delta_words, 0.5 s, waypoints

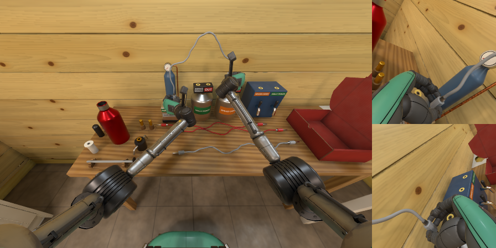R 220 260 626, -16 27 95, 99 2 16, 13, tips 14 34 124, 23 61 125, 6 61 125, -10 43 56, -22 42 51. L -63 361 579, 16 24 96, 99 -7 -15, 13, tips 14 -33 124, 24 -61 125, 6 -62 125, -10 -43 56, -22 -42 51. Base. Head 0 38. Camera 524, 0 69 72, 100 0 0

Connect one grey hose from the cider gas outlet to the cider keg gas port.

R left 1 down 10 tipnear 1 tipleft 1 close 13t503525490i498487495m499488495r500500500l500500500 L right 1 down 9 away 1 tipnear 1 cw 1 tipleft 2 close 13t502483494i498509496m500508497r500500500l500500500 B500500500 E500500
